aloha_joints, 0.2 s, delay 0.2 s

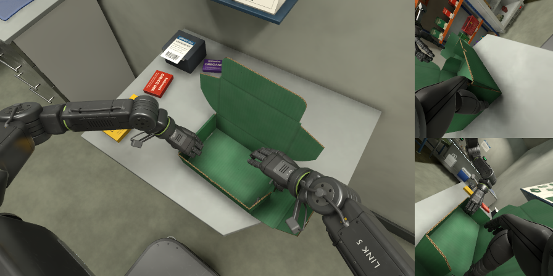R joints 97 51 -120 104 -44 24 112, 496 -104 126, 14 22 -96, 13 96 24, 81, tips 13 -10 103, 18 89 104, 4 90 105, -11 90 102, -23 87 86. L joints 40 50 -60 109 68 -57 -42, 460 141 25, 22 12 -97, -7 99 11, 4, tips 12 -45 102, 16 -61 105, 4 -63 104, -11 -64 102, -23 -73 92. Torso joints 745. Base. Camera 267 -164 751, 32 34 -89, 61 -79 -8
[0.704, 0.869, -1.050, 1.907, 1.183, -1.003, -0.741, 0.05, 0.012, -0.045, 0.102, 0.016, -0.061, 0.105, 0.004, -0.063, 0.104, -0.011, -0.064, 0.102, -0.023, -0.073, 0.092, 1.693, 0.885, -2.086, 1.821, -0.766, 0.417, 1.955, 1.00, 0.013, -0.010, 0.103, 0.018, 0.089, 0.104, 0.004, 0.090, 0.105, -0.011, 0.090, 0.102, -0.023, 0.087, 0.086, 0.745, 0.000, 0.000, 0.000]

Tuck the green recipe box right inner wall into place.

[0.702, 0.871, -1.049, 1.910, 1.183, -0.999, -0.741, 0.00, 0.018, -0.077, 0.078, 0.017, -0.040, 0.099, 0.003, -0.057, 0.103, -0.011, -0.060, 0.101, -0.023, -0.073, 0.093, 1.625, 1.074, -1.978, 1.824, -0.679, 0.584, 1.765, 0.83, 0.013, 0.003, 0.104, 0.018, 0.079, 0.105, 0.004, 0.080, 0.105, -0.011, 0.080, 0.102, -0.023, 0.078, 0.091, 0.745, 0.000, 0.000, 0.000]
